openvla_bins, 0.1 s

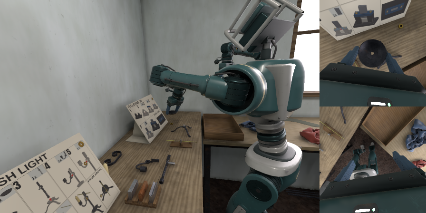R 429 -157 980, 7 97 25, 77 -21 60, 110. L 87 35 1072, -21 81 55, 79 -19 58, 78. Base. Camera 498, -7 -97 -25

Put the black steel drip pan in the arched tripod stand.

128 128 128 128 128 128 255 143 130 139 129 140 132 157 128 128 128
